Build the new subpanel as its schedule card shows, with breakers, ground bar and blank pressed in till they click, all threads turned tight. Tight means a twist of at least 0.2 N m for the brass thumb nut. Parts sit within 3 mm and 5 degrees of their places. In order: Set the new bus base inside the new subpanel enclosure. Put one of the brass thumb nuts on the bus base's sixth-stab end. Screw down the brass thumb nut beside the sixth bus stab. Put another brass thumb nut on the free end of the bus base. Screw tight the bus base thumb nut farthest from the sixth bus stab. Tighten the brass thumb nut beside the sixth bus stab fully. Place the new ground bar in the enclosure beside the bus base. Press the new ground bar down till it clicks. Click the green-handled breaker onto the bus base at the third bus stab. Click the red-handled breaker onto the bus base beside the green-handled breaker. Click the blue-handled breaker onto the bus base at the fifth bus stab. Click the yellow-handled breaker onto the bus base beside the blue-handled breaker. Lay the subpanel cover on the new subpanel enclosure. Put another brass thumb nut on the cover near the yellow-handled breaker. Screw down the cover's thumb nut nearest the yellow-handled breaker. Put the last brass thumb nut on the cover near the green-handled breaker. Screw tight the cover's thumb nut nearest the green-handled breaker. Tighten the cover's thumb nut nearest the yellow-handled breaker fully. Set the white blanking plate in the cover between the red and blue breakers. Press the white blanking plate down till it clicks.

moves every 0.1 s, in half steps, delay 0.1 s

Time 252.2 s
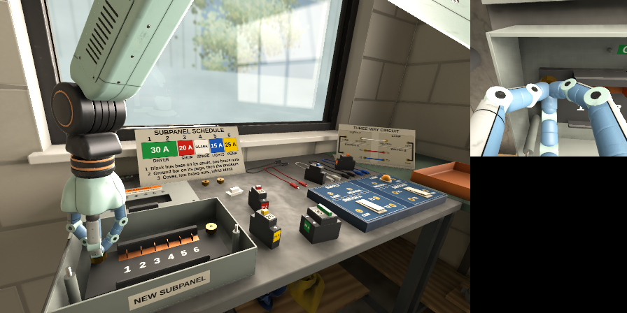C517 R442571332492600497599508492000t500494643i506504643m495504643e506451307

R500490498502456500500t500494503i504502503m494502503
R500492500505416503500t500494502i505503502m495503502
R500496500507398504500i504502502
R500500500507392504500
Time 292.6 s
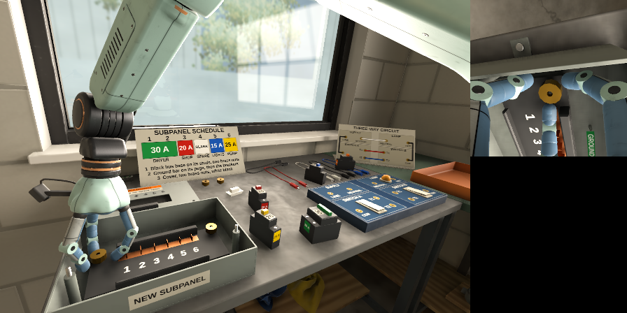C517 R442574331495598480525521594039t500472647i523513646m476515645e504457312

R500440502i503503501m502499501
R500426500i498497500m506497499
R500434500i497496500m506497499
R500456500m504498499
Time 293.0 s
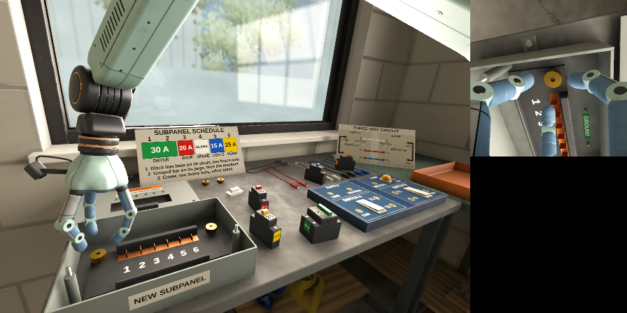C517 R441562332494598480526521594044t500473647i527517647m472516647e508451310

R500476500i498498500
hold
hold
hold
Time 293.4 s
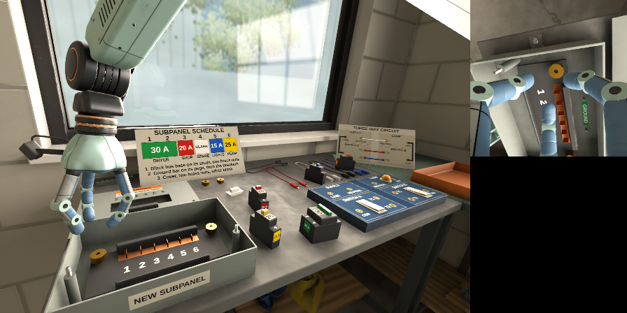C517 R442556332495598480526521594039t500473647i524514647m476514647e510448309

R498530500500494502500t500503499i497498499m503498499
R498560500500490502500t500510496i488493495m512493495
R498568500500488500500t500504498i495497498m505497498
R498554500502490500500t500510497i488493495m512493495
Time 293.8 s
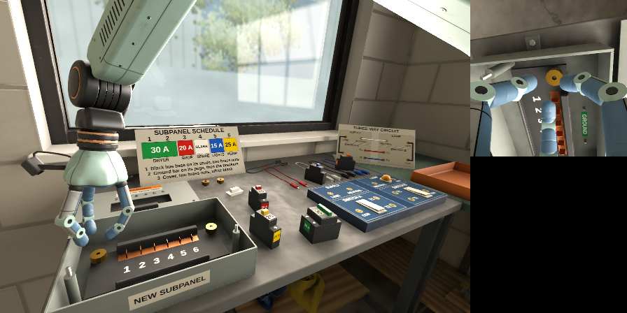C517 R441565332495598479521521595025t500479644i517510644m483510644e507452310

R500532500t500499501i499500501m500500501
R502510500500498500500t500506499i492495497m508496497
Rt500494503i509505504m492505504
hold
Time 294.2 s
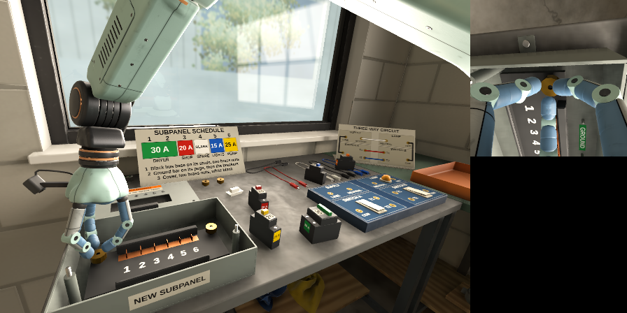C517 R441570332496598479517521596013t500483644i511506643m488507642e505456311

R500502498
R500510498t500497501i504502501
R500516500
R500514502
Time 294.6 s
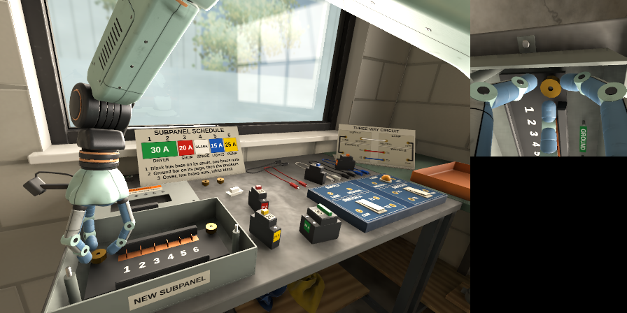C517 R441572332496598479517521596031t500476647i521512646m480512646e505456311

hold
R500500500
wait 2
R500506500
R500510500500498500500
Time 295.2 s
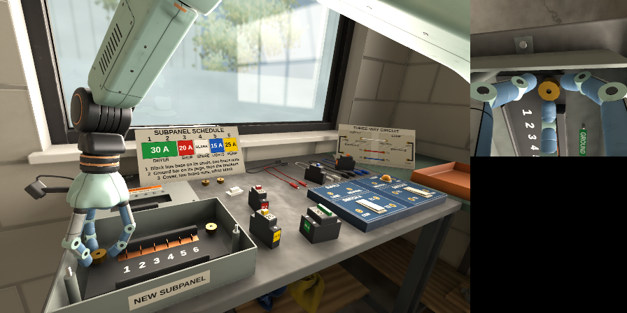C517 R441573332496598479517521596032t500476647i521512646m479512646e504457312

R500508500500490500500
R498504500500484500500
R498502500500488500500
hold
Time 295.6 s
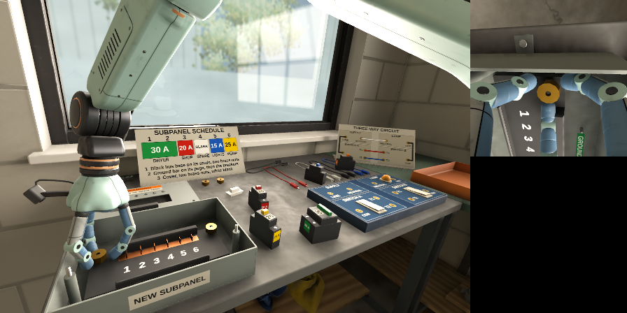C517 R441574332497598479511521597032t500476647i521512646m479511646e503459312

hold
Rt500505500i495497500m506499500
Ri491495500m510496500
Rt500506500i496498500m507498500
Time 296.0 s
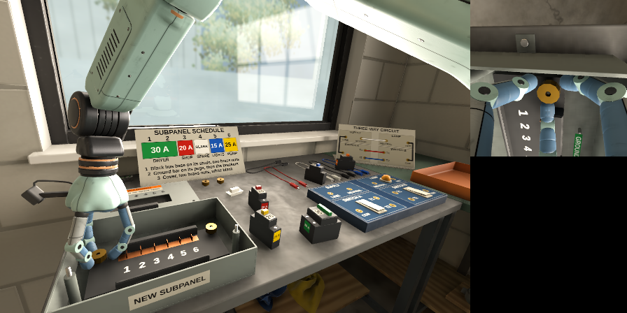C517 R441574332498598479509521597028t500478647i519511647m480510647e503459312

Rt500505500i495498500m506498500
Rt500504498i494497497m507498497
Rt500512494i484491491m517492491
Rt500519489i475486483m526487483
Rt500521488i473485481m528486481
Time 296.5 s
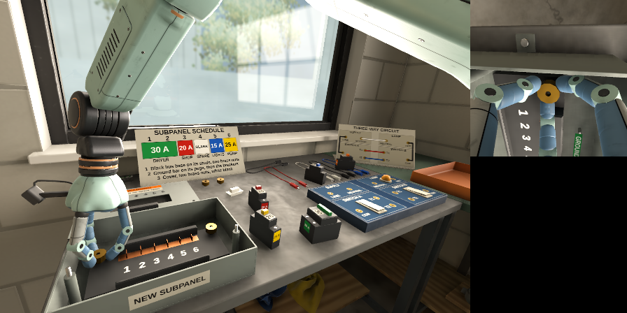C517 R441574332498598479509521597020t500482647i515509647m483508647e503459312

Rt500520489i474485482
R500502500500508500500m527487482
R500506500500514500500
R500506500500518500500m527488483
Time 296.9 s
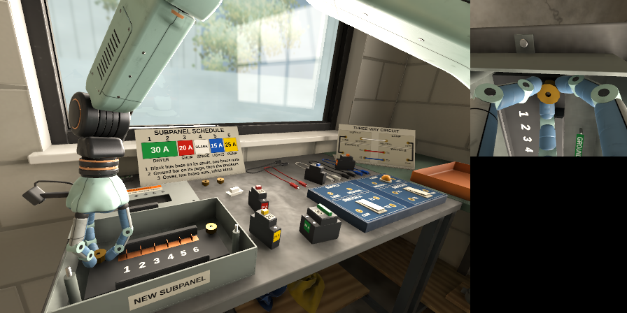C517 R441575332497598480513521597018t500483646i515508646m484507646e503459312

R500504500500518500500
R498504502498518500500
R498504502498518500500i473488483m525486484
R500504502500518500500
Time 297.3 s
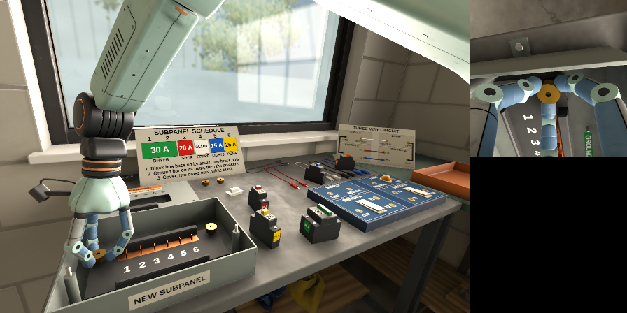C517 R442575332494598480525521595018t500483646i516506646m485509646e504458312

R500504502500518500500
R498504502500518500500
R500504500500520500500i471490482m523483484
R500504500500520500500
